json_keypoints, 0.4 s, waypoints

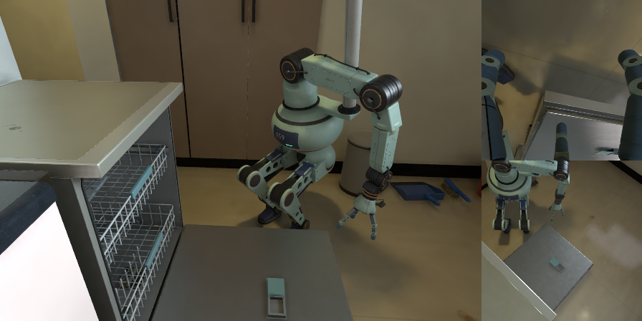R -14 383 244, 21 -9 -97, 81 57 12, 142, tips 0 -82 147, 71 41 147, -71 41 146. Camera 1003 794 1086, -58 -66 -47, -75 66 0
{"arm": {"points": [-38.8, 393.5, 360.5, -79.9, 336.3, 233.9, 51.8, 428.9, 253.2], "thumb": [0.0, -82.0, 146.6], "index": [70.8, 40.8, 146.7], "middle": [-71.1, 40.7, 146.4]}}

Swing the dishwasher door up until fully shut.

{"arm": {"points": [-19.6, 381.1, 212.6, -61.7, 322.9, 86.9, 69.5, 416.5, 104.1], "thumb": [0.0, -81.8, 146.7], "index": [70.7, 40.7, 146.8], "middle": [-71.3, 40.5, 146.7]}}
